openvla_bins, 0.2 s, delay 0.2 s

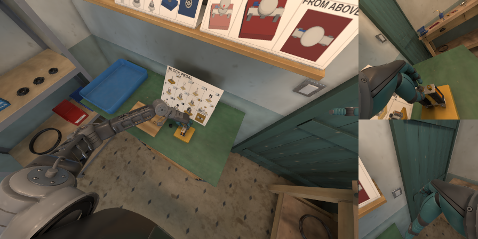R 415 -17 268, 0 -15 99, 100 1 0, 96, tips 15 -12 123, 21 106 124, 4 106 125, -13 107 122. L 35 40 762, 17 44 88, -98 -3 21, 22, tips 15 -29 125, 24 -65 125, 6 -66 125, -10 -40 66. Base. Head 31 64. Camera 845, 0 -44 -90

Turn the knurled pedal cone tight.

128 128 128 128 128 128 255 128 128 128 128 128 128 128 128 128 128 128 128 128 128 128 128 128 128 33 128 123 128 128 131 128 128 132 128 128 128 128 128 128 128 128 128
